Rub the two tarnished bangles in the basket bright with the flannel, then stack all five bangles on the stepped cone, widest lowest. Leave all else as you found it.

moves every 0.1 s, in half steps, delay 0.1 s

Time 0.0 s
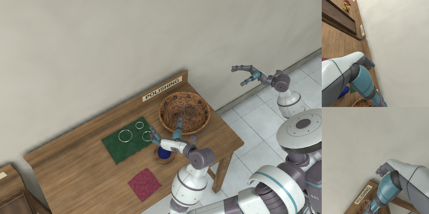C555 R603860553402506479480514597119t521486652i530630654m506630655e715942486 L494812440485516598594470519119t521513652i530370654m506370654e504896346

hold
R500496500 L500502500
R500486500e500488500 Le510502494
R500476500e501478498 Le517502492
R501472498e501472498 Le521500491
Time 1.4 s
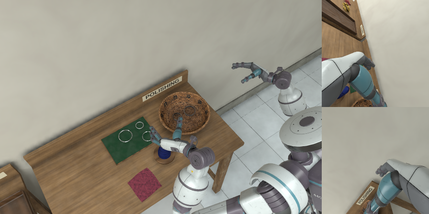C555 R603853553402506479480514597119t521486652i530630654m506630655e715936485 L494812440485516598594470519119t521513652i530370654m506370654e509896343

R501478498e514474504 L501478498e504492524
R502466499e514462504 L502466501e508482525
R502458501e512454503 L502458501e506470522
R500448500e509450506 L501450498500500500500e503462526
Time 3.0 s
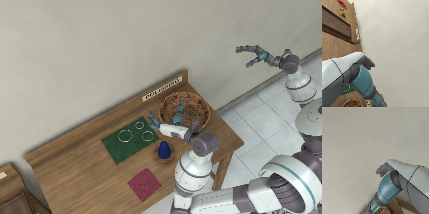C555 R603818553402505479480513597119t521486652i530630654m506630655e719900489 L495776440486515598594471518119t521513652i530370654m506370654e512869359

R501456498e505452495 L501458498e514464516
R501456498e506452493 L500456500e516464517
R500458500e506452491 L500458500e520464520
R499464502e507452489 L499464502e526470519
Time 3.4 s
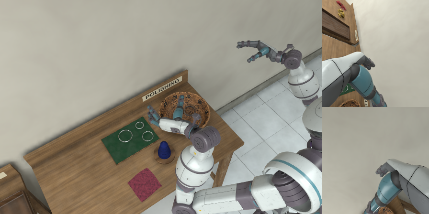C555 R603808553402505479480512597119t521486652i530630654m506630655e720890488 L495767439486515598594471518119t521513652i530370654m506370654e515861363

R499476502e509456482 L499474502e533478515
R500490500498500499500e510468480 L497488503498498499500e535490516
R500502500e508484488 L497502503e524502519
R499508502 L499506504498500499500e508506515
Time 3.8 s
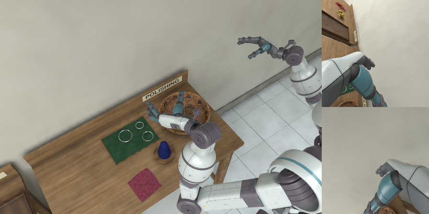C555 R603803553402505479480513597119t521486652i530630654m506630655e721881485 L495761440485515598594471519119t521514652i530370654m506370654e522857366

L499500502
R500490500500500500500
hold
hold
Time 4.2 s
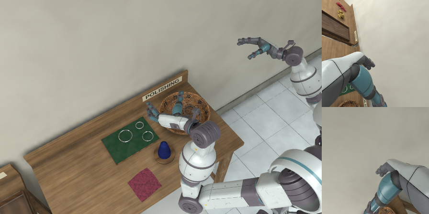C555 R603804554402506479480514597119t521486652i530630654m506630655e722881484 L494762440485516598594470519119t521514652i530370654m506370654e523858368

R500498500 B500501500
B500504500
B500508500
B501511500
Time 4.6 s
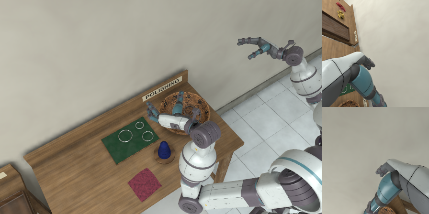C555 R603804553402506479480514597119t521486652i530630654m506630655e722881484 L494762440485516598594471519119t521514652i530370654m506370654e523858368

B501514500
B501517500
B501520500
B501523500
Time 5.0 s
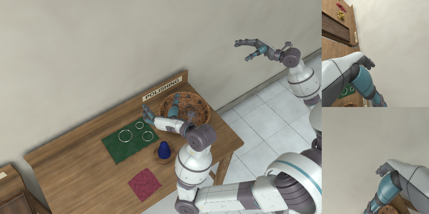C555 R598804550402506479480514597119t521486652i530630654m506630655e717881481 L489762437485516598594471519119t521514652i530370654m506370654e518858364

B501525499
B501527499
B501530500
B502532500
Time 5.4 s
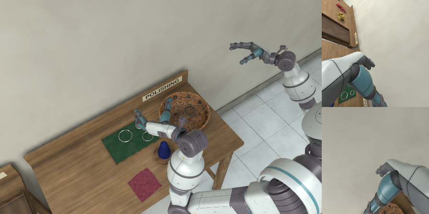C555 R590804543402506479480514597119t521486652i530630654m506630655e709881474 L481762431485516598594471519119t521514652i530370654m506370654e510858358

B502534500
B502536500
B502537500
B502538499
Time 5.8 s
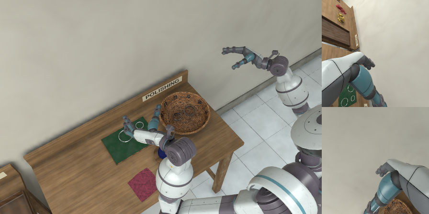C555 R576804534402506479480514597119t521486652i530630654m506630655e694881464 L467762421485516598594471519119t521514652i530370654m506370654e494857347

B502539499
B502540499
B502540500
B502540500
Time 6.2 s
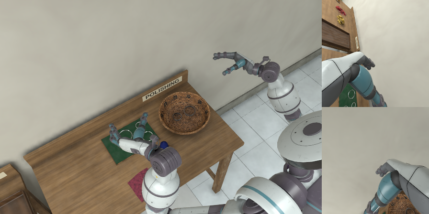C555 R565804525402506479480514597119t521486652i530630654m506630655e684881456 L456762413486516598594471519119t521514652i530370654m506370654e484857340

B502540500
B502539500
B501538500
B501538499
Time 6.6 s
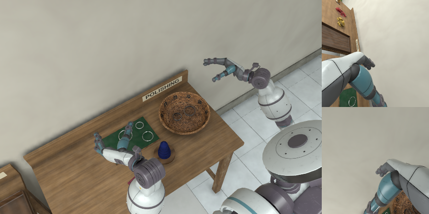C555 R551804515402506479480514597119t521486652i530630654m506630655e670881446 L442762402486516598594471519119t521514652i530370654m506370654e470857330

B502537499
B502535500
B502533500
B502531500
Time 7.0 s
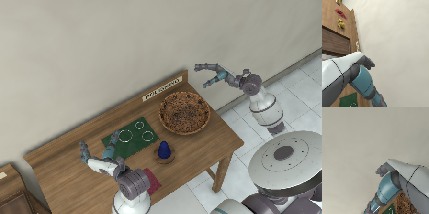C555 R538804506402506479480514597119t521486652i530630654m506630655e657880437 L429762393486516598594471518119t521514652i530370654m506370654e458857321

B501529499
B501527500
B501524500
B501522500
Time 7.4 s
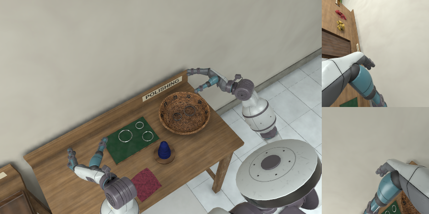C555 R527804498402506479480514597119t521486652i530630654m506630655e645881428 L418762385486516598594471518119t521514652i530370654m506370654e445857312

B501519499
B501516500
B501512500
B500509500
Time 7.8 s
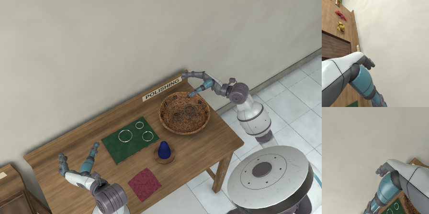C555 R521804494402506480480514597119t521486652i530630654m506630655e640881424 L412762381486516598594471518119t521514652i530370654m506370654e441857309

B500506500
hold
hold
hold
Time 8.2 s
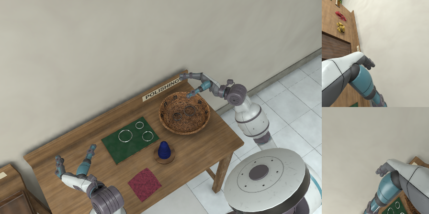C555 R519804492402506479480514597119t521486652i530630654m506630655e638880423 L410762379486516598594471518119t521514652i530370654m506370654e438857307

R501512504503500495500t500502501i500498501m500498500 L505516505499508502500
R498524508508500486500t500505501i500494501m500494500 L506536508500516506500
R497536512512500478500t500509501i500491501m500491500 L508556510500524508500
R498542514514500473500t500510501i500490500m500489500 L511566511499530510500
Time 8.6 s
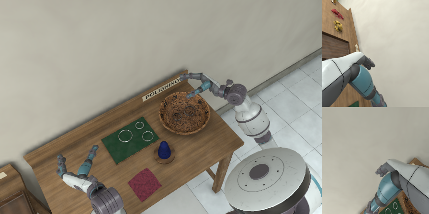C555 R519807493403511480481512597119t521489653i530627654m506628654e640879423 L411766381491516598595473513119t521514652i530370654m506370654e442862306

R497552518515500469500t500511500i500490500m500489500 L512572516501534511500
R497552518517500469500t500511500i500490500m500489500 L512572516501536511500
R495554517517500469500t500511500i500490500m500489500 L512574516501536513500
R495554517517500467500t500511500i500489500m500489500 L512574516501534513500
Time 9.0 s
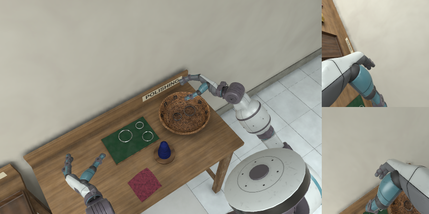C555 R519819497408536483483504598089t522504653i530612655m506613654e647873429 L415782384517517597597481486119t521514652i530370654m506370654e459878295

R495554517517500467500t500511500i500489500m500489500 L512574516501534511500
R495554517517500467500t500510500i500489500m500489500 L512572516501536511500
R494558515517500467500t500510500i500489500m500488500 L514574518499536512500
R493558517517498469500t500509500i500489500m500488500 L514574518499536512500
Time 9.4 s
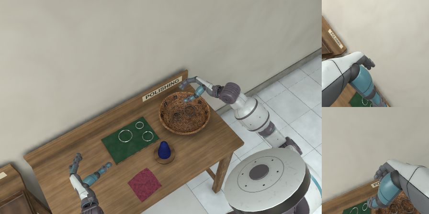C555 R518832501420559488482495598063t522516653i530599655m506599655e650868434 L419798387540519590592490461119t521514652i530370654m506370654e468885287

R493560517517498469500t500509500i500489500m500488500 L513574520499534510500e525514486
R495560517517500467500t500509500i500489500m500489500 L513574520499534510500e521512493
R494564515517500467500t500510500i500489500m500489500 L515578521499536512500e514508493
R494564515517500469500t500510500i500494500m500495500 L513578520499536512500e505504495
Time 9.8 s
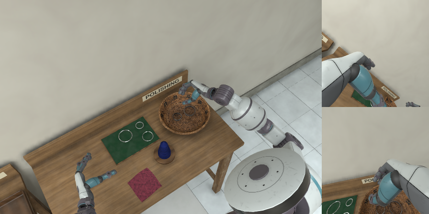C555 R518844504433575495480488597041t522525653i530587655m506586655e651865437 L423812391558523579581496442119t521514652i530370654m506370654e472887285

R492564514517500469500t500511500i500494500m500495500 L513578520499536512500e502502501
R491564516519500470500t500503499i500496499m500498499 L515578521499534512500
R493564517519500470500t501513496i500488497m500493498 L515578521499534512500
R494568515517500469500t500501500i500499500m500498500 L515580521499534512500
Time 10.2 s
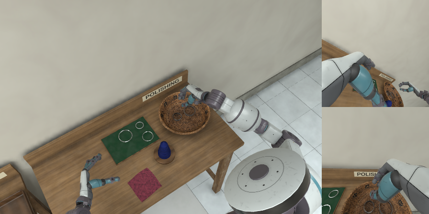C555 R517859508452588506476481595022t522537653i530578655m506579654e648863439 L427829394574529561563503422119t521514652i530370654m506370654e473887285

R492566514517500469500t500504500i500498500m500499500 L515578521499536512500
R492558512516500473500t501513496i500492497m500496498 L517578521499536512500e486492523
R495546509512500478500t500498501i500502501m500501501 L517578521499534512500
R498532506506500485500t499496501i500504501m500501501 L517578521499534512500
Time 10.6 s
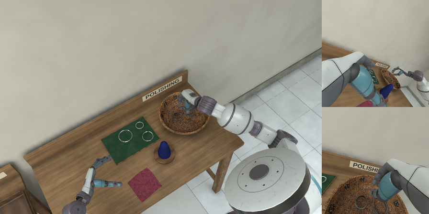C555 R516873512472595517471475593011t522543652i530573653m506576653e644864440 L431847398585536540540508409119t521514652i530370654m506370654e470886288

R499514504504500493500 L517576521499534512500
L517578521499536512500
R500500500 L517578521501536513500
L517578523501534513500
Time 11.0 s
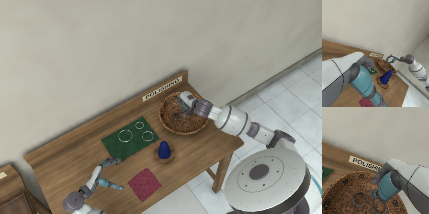C555 R517877513479596520469474592017t521539653i530576654m506577654e642864441 L435864401589543517514510401119t521514652i530370654m506370654e466883294

L519576522499532512500
L520570520499530512500e466476520
L514556516499524510500e468476512
L508538508500516508500
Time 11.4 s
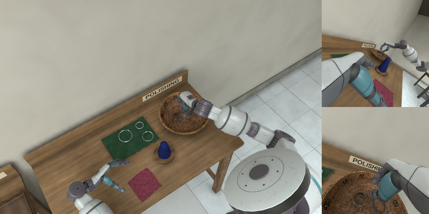C555 R517877513479596520469474592017t521539653i530576654m506577654e642865441 L440882405586551493486510402119t521514652i530370654m506370654e459878301

L505518505
L501506502499502502500
hold
hold
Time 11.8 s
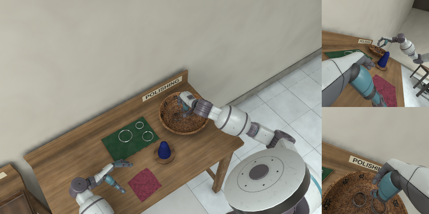C555 R517877513479596520469474592017t521539653i530576654m506577654e642864441 L440886406584553488480510402119t521514652i530370654m506370654e458877303

hold
R488518505493500494500 L500500500
R477538510489502487500
R463560515482502481500
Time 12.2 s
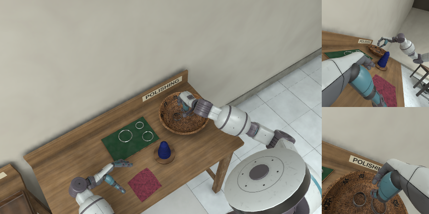C555 R516878513480596519469476592017t521539653i530576654m506577654e641864441 L440886406584553488480510402119t521514652i530370654m506370654e458877303

R457570515482502476500e421496522
R463564513485502479500
R477550510489502487500
R488540505494502492500
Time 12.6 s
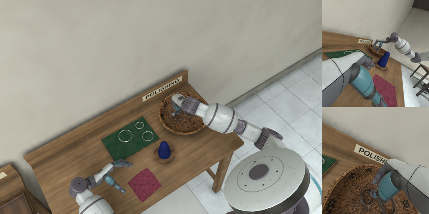C555 R508892516495600507468492594017t521539653i530576654m506577654e626864445 L440886406584553488480509402119t521514652i530370654m506370654e458877303

R494532500497500497500
R498532499
R500528500500500500500
R502522501
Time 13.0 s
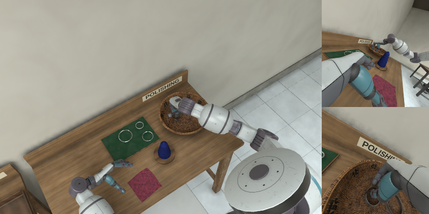C555 R507899516499600503468497595017t521539653i530576654m506577654e622865444 L440886406584553488480510402119t521514652i530370654m506370654e458877303

R502522501t501500501
L499502504
hold
Rt501500501i500499500m500498500 L501502502
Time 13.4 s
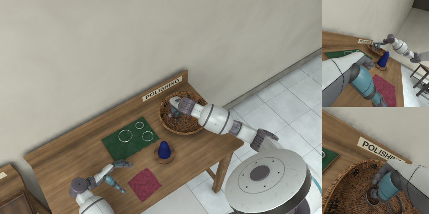C555 R507899516499600503468497595016t521540653i530576654m506577654e621865444 L440886405584553488481510402119t521514652i530370654m506370654e458877303

R499514502t501503500i500495500m500495500 L520510501500498500500
R499504502t501504500 L541522501
Rt501505500i500495500m500495500 L565536499500496500500
R501504502t501505500i500495500m500495500 L576540496500496500500
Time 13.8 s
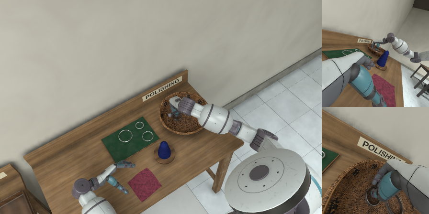C555 R507899516499600502468498595011t521541653i530572655m506572654e621865444 L447889405584553489482510402119t521514652i530370654m506370654e464882299

Rt500505500i500495500m500495500 L568538493500496500500
Rt500506500i500495500m500495500 L551530495
Rt500506500i500495500m500496500 L530528498500498500500
Rt500506500m500497500 L515528500
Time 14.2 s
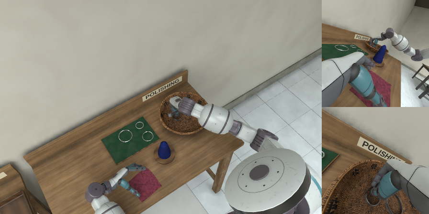C555 R507899516499600503468497595000t521546654i530567655m506567655e621865444 L460896404584553492484510402119t521514652i530370654m506370654e472887293

R500504500t501508497i500495498m500498499 L508526500
R500502500t502521491i499487494m500494496 L506524500
R500492500t504533484i499479489m501490494 L504516501
R500478500t505535483i499477489m501489494
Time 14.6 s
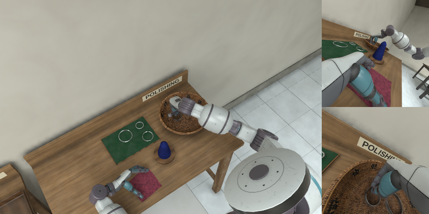C555 R507899516499600503468497595000t521549653i529565654m506565654e621865444 L461901404584553492484510402119t523514652i530370654m507370654e473888293

R500456500i499477489 Lt497500500
R499438498e499480518 Lm498500500
R498426485502498501500e505478520 Lt496500500m497499500
R499422467505494503500
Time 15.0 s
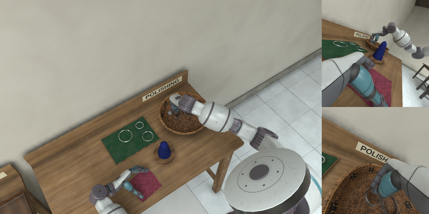C555 R507888515499600504468496595000t521550652i531564654m506565654e622862447 L461901404584553492484510402119t524514652i530370654m508370654e473888293

R496432437507488506500 Lt495499500
R494440414511482507500 Lm496499500
R493448403512480508500 Lt494499500
R494450401512480509500
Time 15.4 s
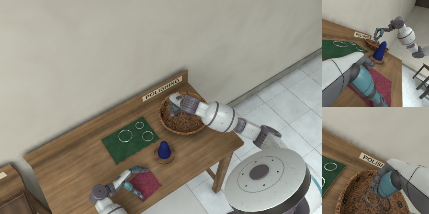C555 R506875504494599509461489591000t521550652i531564654m506565654e626862447 L461901404584553492484510402119t524514652i530370654m507370654e473888293

R494452401512480509500e532504490 Lt494499500
R494452401512480509500 Lt494499500m496499501
R494452401512480509500 Lt493499500
R492454400512478508500
